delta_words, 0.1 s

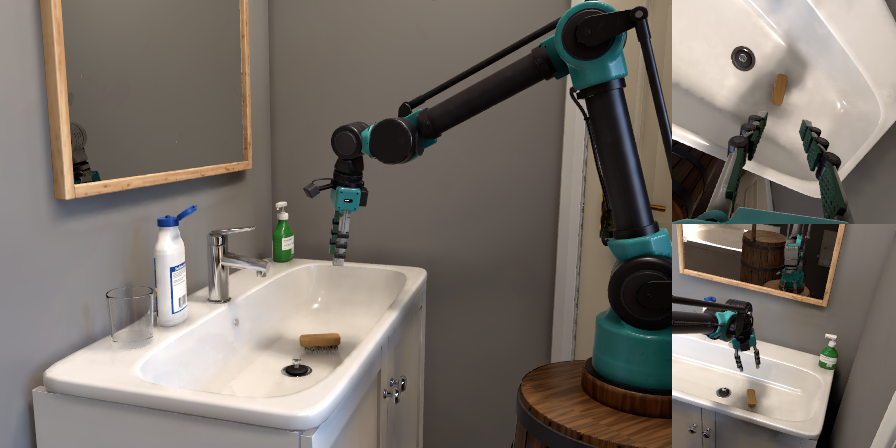R 2 289 1365, -13 97 19, -14 -21 97, 50. Camera 1228, 0 16 99, 100 0 0

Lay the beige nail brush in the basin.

done
